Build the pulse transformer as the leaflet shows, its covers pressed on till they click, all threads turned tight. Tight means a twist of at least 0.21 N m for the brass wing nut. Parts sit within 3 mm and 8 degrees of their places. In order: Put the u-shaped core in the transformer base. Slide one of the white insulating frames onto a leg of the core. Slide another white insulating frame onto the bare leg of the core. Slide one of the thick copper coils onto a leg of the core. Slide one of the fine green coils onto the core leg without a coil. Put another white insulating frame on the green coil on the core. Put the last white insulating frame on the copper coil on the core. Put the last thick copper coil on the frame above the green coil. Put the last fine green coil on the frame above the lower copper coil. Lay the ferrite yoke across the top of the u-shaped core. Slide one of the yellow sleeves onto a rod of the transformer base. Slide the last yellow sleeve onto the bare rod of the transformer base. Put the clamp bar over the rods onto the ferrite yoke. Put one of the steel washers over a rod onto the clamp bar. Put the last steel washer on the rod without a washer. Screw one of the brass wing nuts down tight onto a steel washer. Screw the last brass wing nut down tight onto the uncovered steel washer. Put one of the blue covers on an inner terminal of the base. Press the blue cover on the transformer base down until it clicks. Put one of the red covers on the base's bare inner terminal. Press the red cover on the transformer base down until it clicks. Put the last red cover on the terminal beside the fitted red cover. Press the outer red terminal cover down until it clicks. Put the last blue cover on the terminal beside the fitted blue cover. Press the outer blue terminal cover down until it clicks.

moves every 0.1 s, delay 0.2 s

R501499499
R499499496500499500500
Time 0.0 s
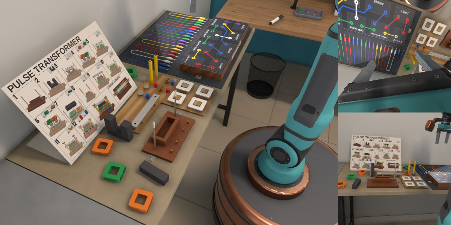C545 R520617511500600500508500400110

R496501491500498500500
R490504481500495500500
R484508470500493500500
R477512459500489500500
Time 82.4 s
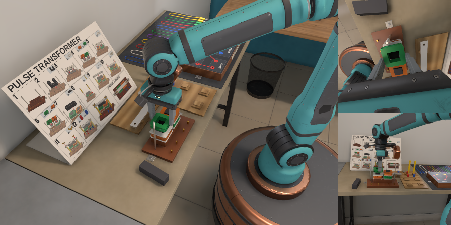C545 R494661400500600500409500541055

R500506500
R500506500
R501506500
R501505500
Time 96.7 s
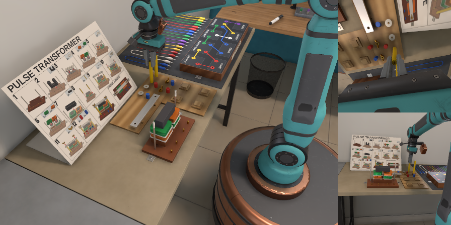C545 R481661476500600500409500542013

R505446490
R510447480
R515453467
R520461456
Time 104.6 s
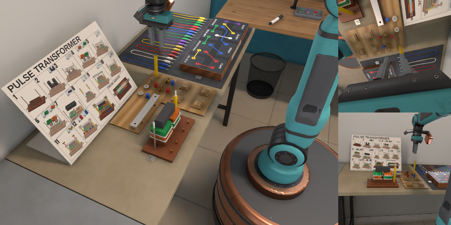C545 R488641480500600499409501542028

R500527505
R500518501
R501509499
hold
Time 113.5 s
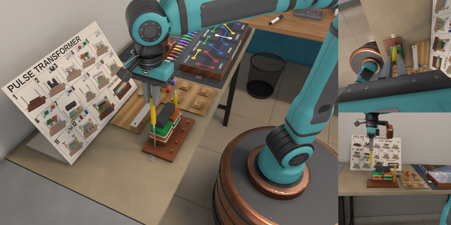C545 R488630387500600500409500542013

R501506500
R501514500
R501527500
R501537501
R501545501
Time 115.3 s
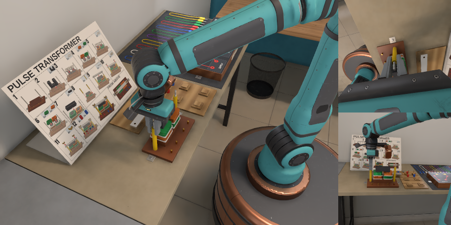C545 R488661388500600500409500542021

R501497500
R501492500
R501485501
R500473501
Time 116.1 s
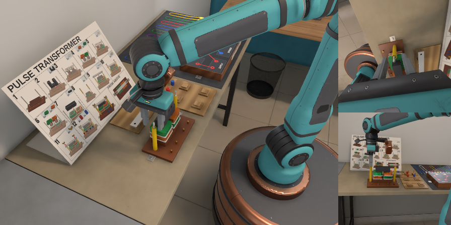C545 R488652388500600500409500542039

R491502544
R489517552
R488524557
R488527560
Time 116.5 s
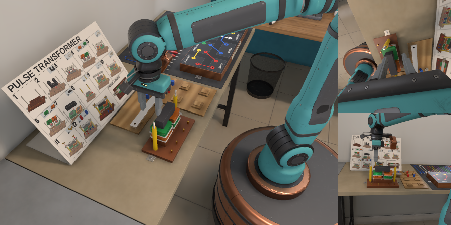C545 R485648399500600499409500542039

R488529560
R488533556
R490536549
R493538537
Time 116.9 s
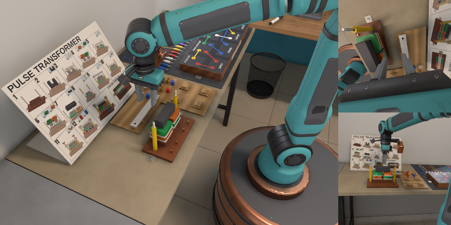C545 R481657418500600499409501542039

R495537526
R498531515
R499523507
R501513502
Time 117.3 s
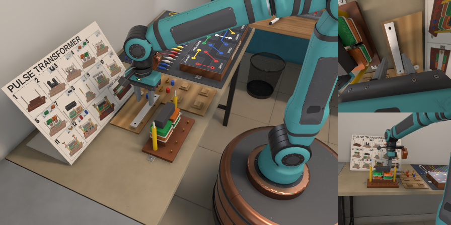C545 R478670430500600499409501542039

hold
hold
hold
hold
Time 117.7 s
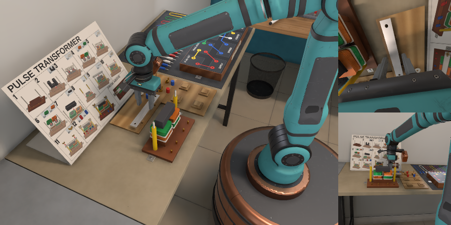C545 R478675431500600500409500542039

hold
hold
R500499499
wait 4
R501501499
R501504499
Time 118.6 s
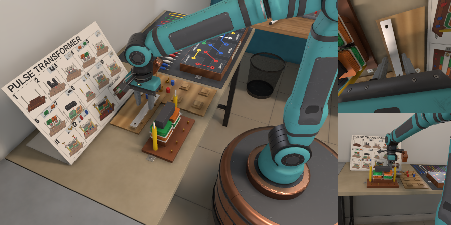C545 R478675431500600500409500542039

R501509499
R501512500
R501512500
R501510500
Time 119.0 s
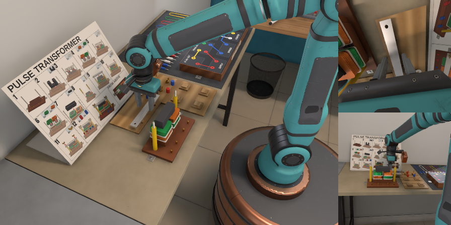C545 R478677431500600500409500542039

hold
hold
hold
hold
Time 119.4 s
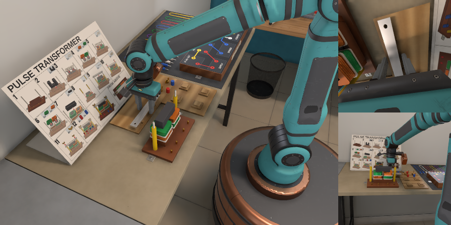C545 R478680431500600500409500542039

R501499500500500500461
hold
hold
hold
R501496500
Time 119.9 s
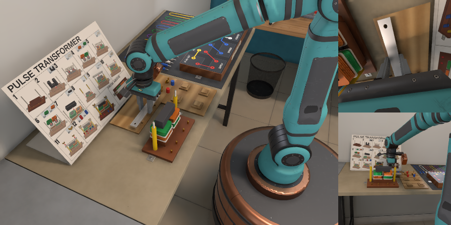C545 R478680431500600500409500542025

R501491499
R502481497
R505471494
R509461488
R514454481
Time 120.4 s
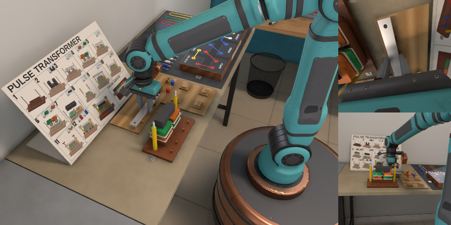C545 R478678430500600500409500542025

R519451474
R524451468
R526452465
R527453464
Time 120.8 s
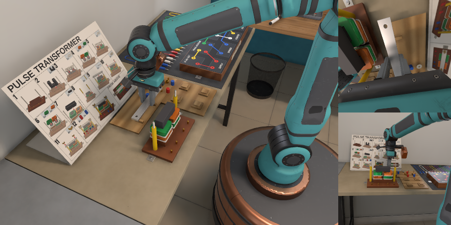C545 R482665425500600500409500542025

R527457465
R525464468
R521477473
R516491479
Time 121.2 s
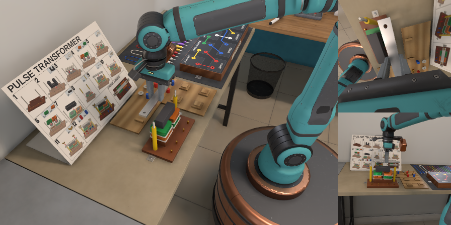C545 R491648413500600500409500542025

R511504486
R506511492
R503511497
hold
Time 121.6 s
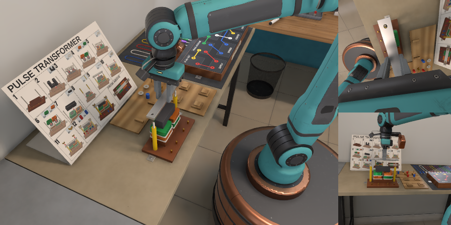C545 R496645406500600500409500542025

hold
hold
hold
hold
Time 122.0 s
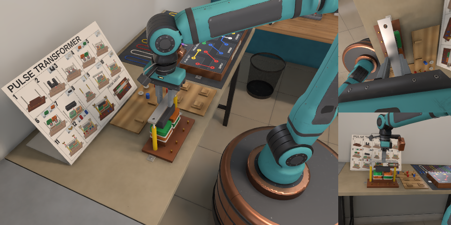C545 R497648405500600500409500542025

R500500500501500501500
R500501500
R501502500
hold
R501501500
hold
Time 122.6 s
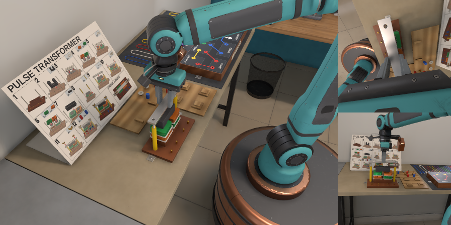C545 R497649405500600501409499542025

R501501500
hold
R501501500
R501502500
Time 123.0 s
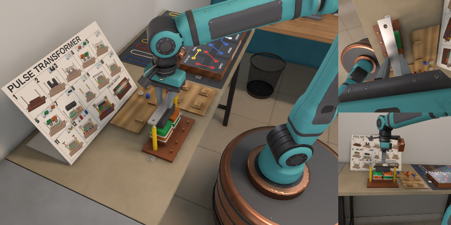C545 R497649405500600501409499542025

R501503500
R501505500
R501506500
R501506500
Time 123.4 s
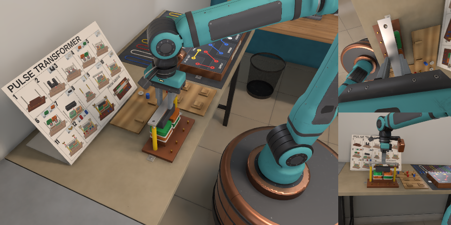C545 R497650405500600501409499542025

R501506500
R501506500
R501506500
R501506500
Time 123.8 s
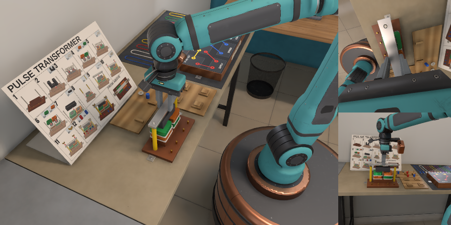C545 R497653405500600501409499542025

R501505500
R501504501
hold
R500501500
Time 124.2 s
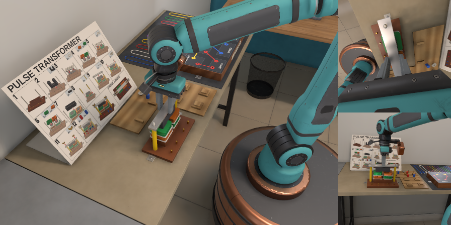C545 R497655405500600501409499542025

hold
hold
R501500500500500500510
R501499500500500500509
hold
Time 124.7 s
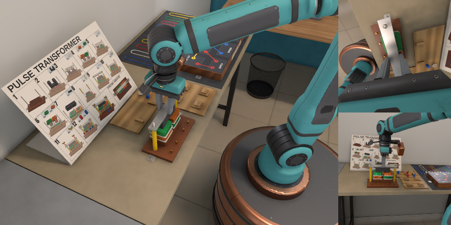C545 R497656405500600500409500542025

hold
R501495500
R501490500
R500484503
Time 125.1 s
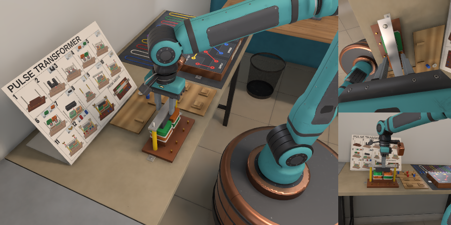C545 R497656405500600500409500542034

R499478508
R495479518
R492485529
R487495541
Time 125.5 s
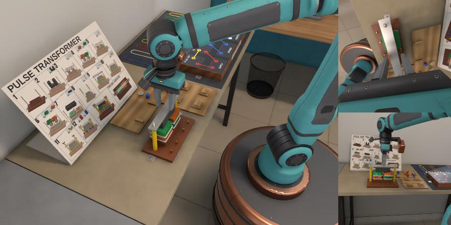C545 R496651407500600500409500542034

R484506551
R482514557
R482519560
R482520561
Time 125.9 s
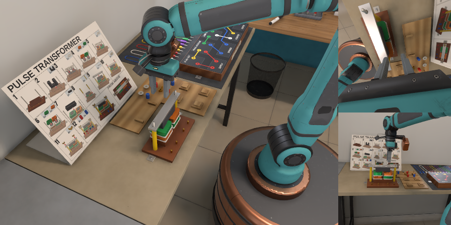C545 R491650423500600500409500542034

R482520561
R481520561
R481520562
R482523559
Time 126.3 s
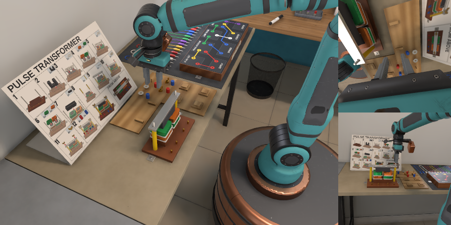C545 R485657440500600499409500542034

R484526554
R486530544
R490533533
R494531521
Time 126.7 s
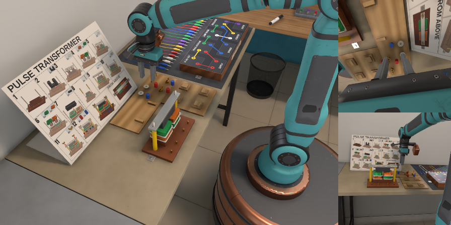C545 R479665459500600499409500542034

R498526510
R500518503
hold
hold
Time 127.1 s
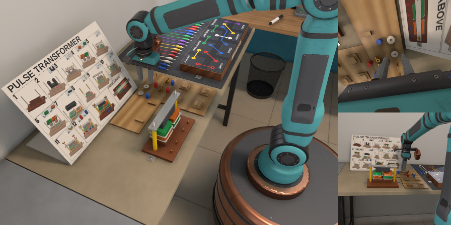C545 R476675466500600500409500542034

hold
hold
R501503499
R500508499
R500512499
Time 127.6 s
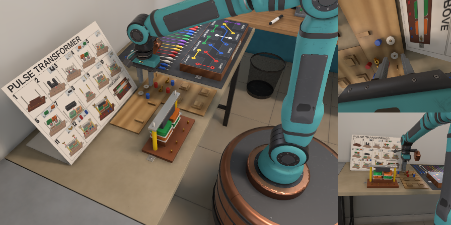C545 R476677466500600500409500542034

R501513500
R501509500
hold
R501500499
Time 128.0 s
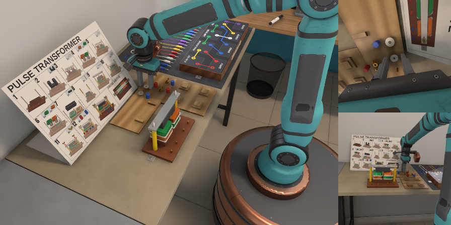C545 R476681466500600500409500542034

R501499499
hold
hold
R501499499500500500466
hold
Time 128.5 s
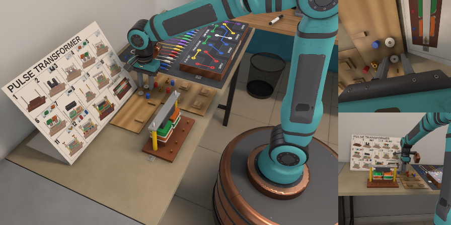C545 R476681466500600500409500542034

hold
hold
R501495500
R501490500
R502480497
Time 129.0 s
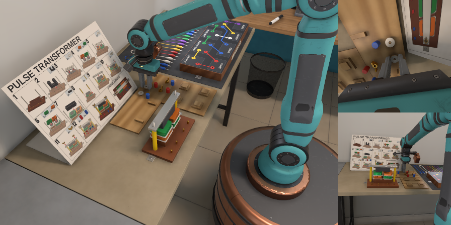C545 R476681466500600500409500542021

R505470492
R511462484
R517458475
R523457466
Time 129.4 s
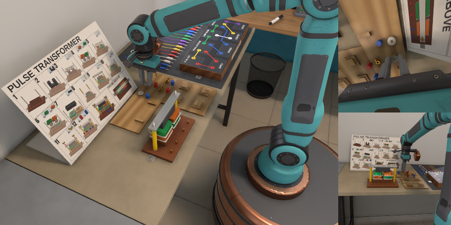C545 R477675465500600500409500542021

R528459458
R532461453
R533463450
R534463450
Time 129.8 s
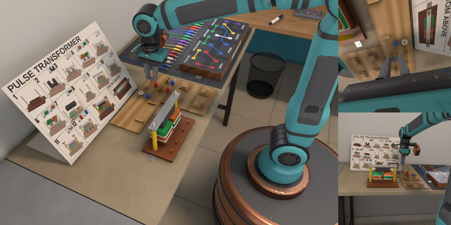C545 R484662454500600501409499542021

R534464450
R533467452
R531472454
R526483461
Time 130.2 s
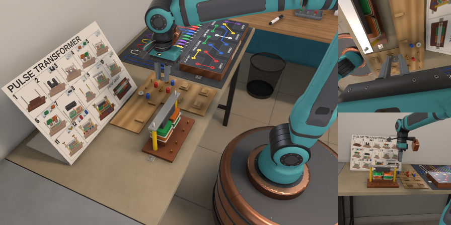C545 R495650438499600501409499542021

R520496470
R514507480
R508513489
R504512495
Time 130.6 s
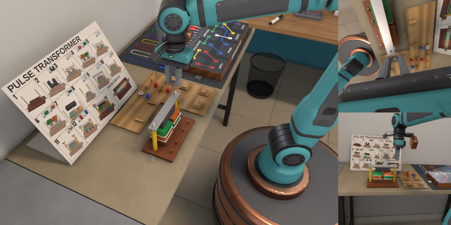C545 R504645425499600501409499542021

hold
hold
R501500500
hold
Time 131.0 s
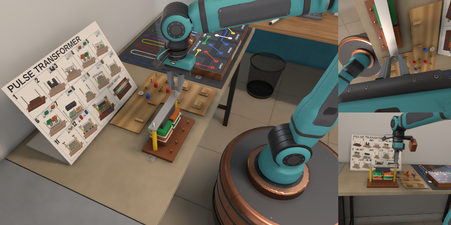C545 R505649423500600500409500542021

hold
R501500500
R501501500
R501502500
R501502500
R501502500
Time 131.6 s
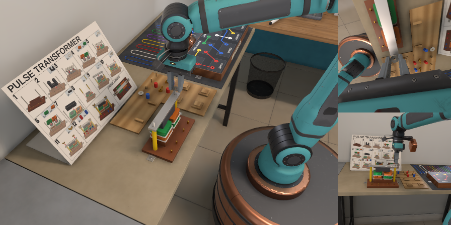C545 R505649423500600500409500542021

hold
R501501500
R501501500
R501501500
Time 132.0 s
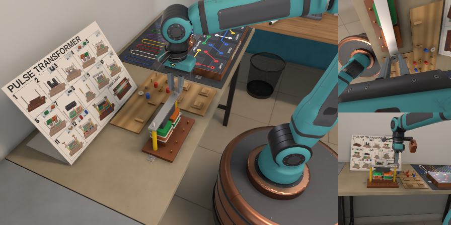C545 R505650423500600500409500542021

R501501500
R501502500
R501503500
R501505500
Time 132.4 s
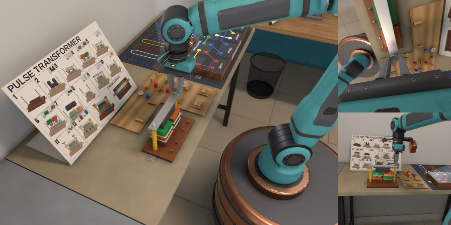C545 R505651423500600500409500542021

R501506500
R501506500
R500506500
R500505500
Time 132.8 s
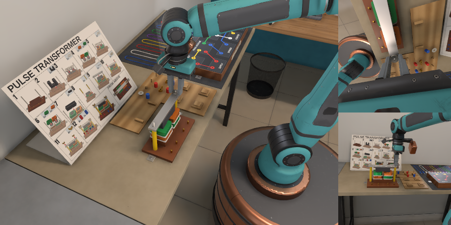C545 R505653423500600500409500542021

hold
R501501499
hold
hold
